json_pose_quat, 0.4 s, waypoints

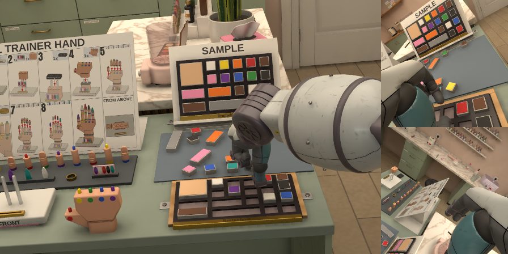R 646 -249 467, 0 0 -100, 100 0 0, 119, tips 21 -14 152, 30 130 154, 6 130 155. L 628 153 -3, 1 -10 -99, -26 96 -10, 14, tips 24 -34 134, 26 -82 135, 9 -54 93. Camera 718 1156 628, 2 -89 -45, -100 2 -10
{"right": {"position": [0.646, -0.249, 0.467], "rotation": [0.000, -0.707, -0.707, 0.000], "gripper": 0.119, "thumb": [0.021, -0.014, 0.152], "index": [0.030, 0.130, 0.154], "middle": [0.006, 0.130, 0.155]}, "left": {"position": [0.628, 0.153, -0.003], "rotation": [0.000, -0.133, 0.990, -0.051], "gripper": 0.014, "thumb": [0.024, -0.034, 0.134], "index": [0.026, -0.082, 0.135], "middle": [0.009, -0.054, 0.093]}}

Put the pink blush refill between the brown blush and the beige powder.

{"right": {"position": [0.647, -0.250, 0.466], "rotation": [0.001, -0.707, -0.707, 0.000]}, "left": {"position": [0.695, 0.062, -0.003], "rotation": [0.002, -0.344, 0.939, -0.023], "gripper": 0.013, "index": [0.026, -0.081, 0.135]}}
